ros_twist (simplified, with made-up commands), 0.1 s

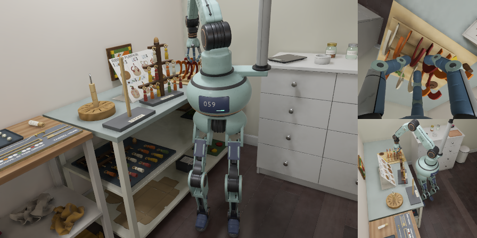R -520 -228 926, -9 0 -100, -30 -95 3, 30, tips 0 -23 147, 20 11 147, -20 12 147. Base. Camera 1241 202 1283, -87 -28 -40, -28 96 -7

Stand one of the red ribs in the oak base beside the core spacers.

twist: {linear: {x: 0.001, y: 0.000, z: -0.046}, angular: {x: 0.00, y: 0.03, z: 0.00}}
gripper: {position: 0.030}
thumb: {thumb_x: 0.000, thumb_y: 0.000, thumb_z: 0.000}
index: {index_x: 0.000, index_y: 0.000, index_z: 0.000}
middle: {middle_x: 0.000, middle_y: 0.000, middle_z: 0.000}
cmd_vel: {linear: {x: 0.000, y: 0.000}, angular: {z: 0.00}}
